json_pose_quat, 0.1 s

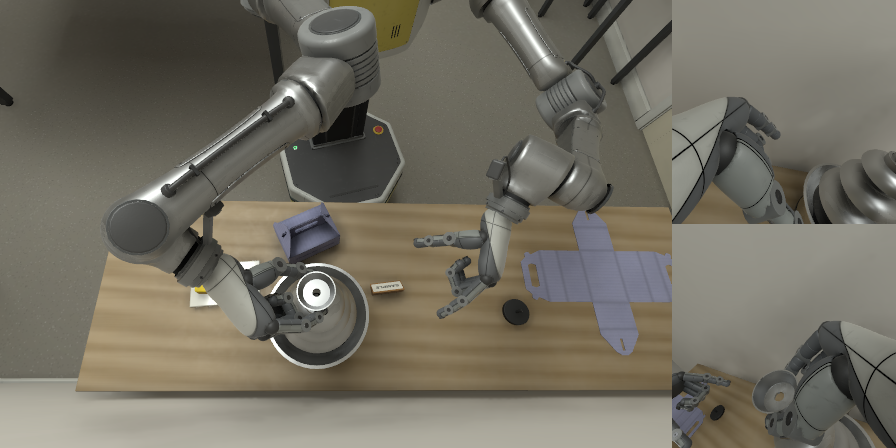R 729 -292 339, -2 81 -59, 100 -1 -6, 22, tips 14 22 134, 17 73 135, 7 49 68, -11 46 60. L 736 -95 263, -3 -79 -61, -100 -1 6, 73, tips 9 10 133, 16 -112 134, 7 -47 80, -11 -44 72. Camera 819 -304 845, -34 13 -93, 27 96 4
{"right": {"position": [0.729, -0.292, 0.339], "rotation": [0.336, -0.642, -0.618, -0.304], "gripper": 0.022, "thumb": [0.014, 0.022, 0.134], "index": [0.017, 0.073, 0.135], "middle": [0.007, 0.049, 0.068], "ring": [-0.011, 0.046, 0.060]}, "left": {"position": [0.736, -0.095, 0.263], "rotation": [0.329, 0.645, -0.624, 0.295], "gripper": 0.073, "thumb": [0.009, 0.010, 0.133], "index": [0.016, -0.112, 0.134], "middle": [0.007, -0.047, 0.080], "ring": [-0.011, -0.044, 0.072]}}

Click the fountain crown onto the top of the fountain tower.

{"right": {"position": [0.730, -0.293, 0.334], "rotation": [0.335, -0.642, -0.619, -0.305], "gripper": 0.007, "thumb": [0.015, 0.043, 0.129], "index": [0.019, 0.053, 0.129]}, "left": {"thumb": [0.008, 0.010, 0.133], "ring": [-0.011, -0.043, 0.071]}}
